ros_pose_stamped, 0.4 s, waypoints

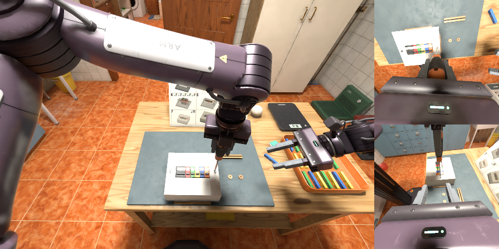R 380 -263 232, 1 86 -51, 100 -1 1, 46. L 399 -102 245, 0 0 -100, -20 -98 0, 33. Base. Camera 134 -3 650, 67 1 -74, 1 -100 0
right_pose: {position: {x: 0.3805, y: -0.2626, z: 0.2324}, orientation: {x: -0.617, y: -0.612, z: -0.354, w: 0.346}}
right_gripper: {position: 0.0463}
left_pose: {position: {x: 0.3992, y: -0.1018, z: 0.2452}, orientation: {x: 0.995, y: -0.098, z: -0.001, w: 0.001}}
left_gripper: {position: 0.0326}
base: {forward: 0.0000, left: 0.0000, turn_left: 0.000}

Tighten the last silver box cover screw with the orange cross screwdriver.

right_pose: {position: {x: 0.3806, y: -0.2625, z: 0.2324}, orientation: {x: -0.619, y: -0.615, z: -0.348, w: 0.342}}
left_pose: {position: {x: 0.3972, y: -0.1058, z: 0.2452}, orientation: {x: 0.934, y: 0.357, z: -0.001, w: 0.001}}
left_gripper: {position: 0.0005}
base: {forward: -0.0003, left: -0.0001, turn_left: 0.000}
